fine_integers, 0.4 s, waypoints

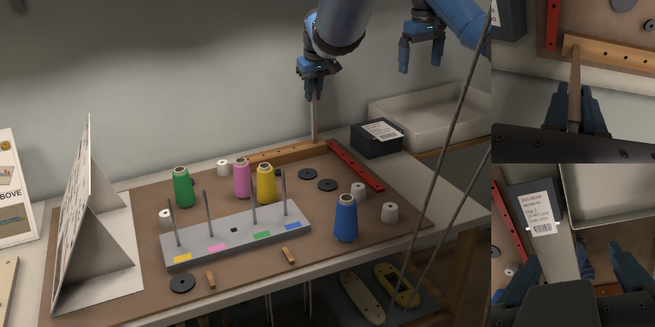R 578 -251 271, 0 0 -100, 0 -100 0, 94. L 691 22 202, 21 0 -98, 0 100 0, 17. Base. Camera -410 529 694, 84 -21 -51, -30 -95 -10
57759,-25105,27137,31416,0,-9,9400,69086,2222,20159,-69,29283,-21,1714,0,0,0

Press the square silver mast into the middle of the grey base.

57729,-25096,27185,31415,0,-4,9400,69403,3382,27416,63,29371,51,0,16,-59,-3
